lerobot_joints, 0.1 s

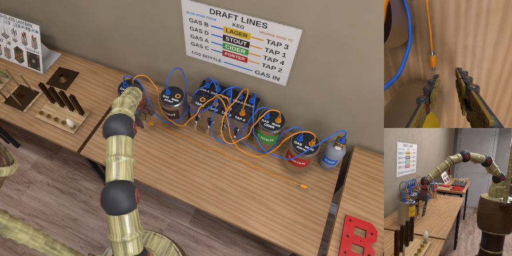R joints -29 46 25 58 6 44 -63, 688 392 851, 5 11 -99, -100 4 -4, 32. Torso joints 249. Base. Camera -8 -294 2242, 46 26 -85, 41 -91 -6
{"j1.pos": -29.2, "j2.pos": 46.3, "j3.pos": 25.4, "j4.pos": 58.1, "j5.pos": 6.3, "j6.pos": 44.4, "j7.pos": -63.0, "grip.pos": 24, "t1.pos": 248.7, "forward.pos": 0.0, "left.pos": 0.0, "turn_left.pos": 0.0}

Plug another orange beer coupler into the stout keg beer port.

{"j1.pos": -28.0, "j2.pos": 50.2, "j3.pos": 23.2, "j4.pos": 53.8, "j5.pos": 6.0, "j6.pos": 46.3, "j7.pos": -63.7, "grip.pos": 24, "t1.pos": 248.8, "forward.pos": 0.2, "left.pos": -0.1, "turn_left.pos": 0.0}
